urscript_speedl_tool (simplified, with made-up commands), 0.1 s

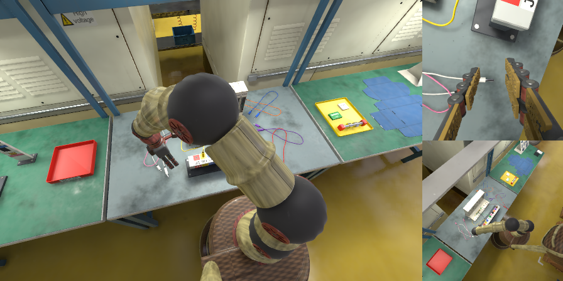R -192 778 354, 16 99 -2, 52 -10 -85, 39. Base. Camera 922, 0 86 52, 100 0 0

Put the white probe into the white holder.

speedl(in_tool([-0.050, -0.080, 0.052, 0.09, -0.10, -1.15]), a=5)
rq_move(179)
set_base([0.000, 0.000, 0.00])
